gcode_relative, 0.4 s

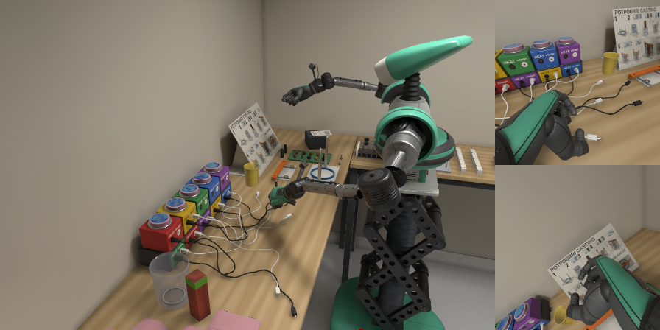R 552 -243 361, 51 72 -47, 76 -63 -16, 16, tips 17 25 107, 17 69 108, 7 44 74, -10 40 66, -21 39 60. L 436 212 85, -4 -53 -84, -100 6 1, 16, tips 17 -24 106, 18 -67 107, 6 -43 74, -10 -40 66, -21 -39 59. Base. Camera 87 1496 895, 33 -84 -43, -94 -34 -4

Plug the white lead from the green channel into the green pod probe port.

T1 G91 G1 X0.0 Y0.0 Z0.0 A0.0 B0.0 C0.0 S16.1
T2 G91 G1 X-2.2 Y-6.1 Z-34.2 A3.0 B-0.3 C-15.6 S15.5
T2 M100 (index) -0.6 -1.9 1.6
